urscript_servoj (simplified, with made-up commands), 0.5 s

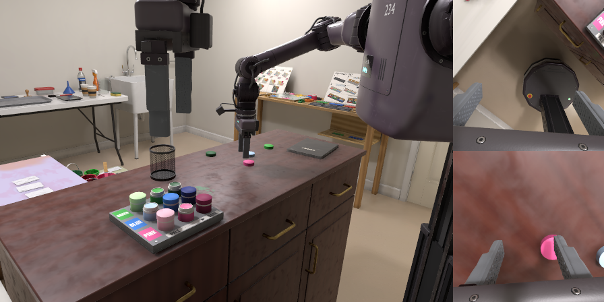R joints 95 85 -118 102 -67 -4 92, 375 -454 64, 1 0 -100, 25 -97 0, 60. L joints -31 138 44 110 -75 37 146, 450 243 342, 0 0 -100, 0 -100 0, 110. Torso joints 846. Base. Camera 355 631 429, 7 -95 -32, -100 -8 3
right: servoj([1.6543, 1.4799, -2.0548, 1.7851, -1.1677, -0.0774, 1.6011])
right: rq_move(116)
left: servoj([-0.5460, 2.4158, 0.7649, 1.9200, -1.3130, 0.6509, 2.5459])
left: rq_move(0)
set_torso([0.846])
set_base([0.000, 0.000, 0.0000])

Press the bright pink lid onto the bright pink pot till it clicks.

right: servoj([1.6127, 1.5527, -2.0599, 1.7029, -1.1182, -0.0556, 1.4497])
left: servoj([-0.5469, 2.4162, 0.7636, 1.9181, -1.3128, 0.6504, 2.5442])
